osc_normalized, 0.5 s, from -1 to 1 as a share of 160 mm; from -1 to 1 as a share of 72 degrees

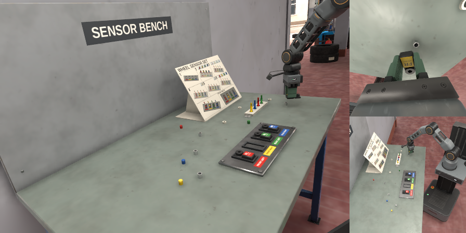R 7 -515 66, 0 0 -100, -56 -83 0, 29. Base. Camera 962 292 435, -34 -87 -34, -90 41 -13

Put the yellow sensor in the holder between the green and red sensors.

[0.668, 0.366, 0.039, 0.002, -0.001, 0.514, 1.00, 0.000, 0.000, 0.000]
